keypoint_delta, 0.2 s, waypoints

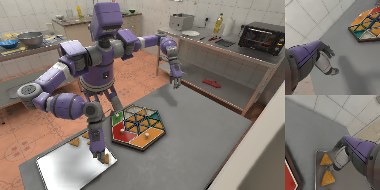R -173 664 389, 0 100 0, 20 0 -98, 38, tips 15 10 124, 15 84 125, 6 44 74, -10 40 66. L 226 594 877, 0 100 0, -35 0 93, 50, tips 15 -15 125, 24 -79 126, 7 -79 125, -10 -40 66. Base. Camera 1602, 1 62 79, 100 -2 0

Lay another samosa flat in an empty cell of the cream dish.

R505507501500500495499500504t500500500i500500500m500500499r500500499 L500500500501500496498500504t500500500i500500500m500500500r500500500 B500500500
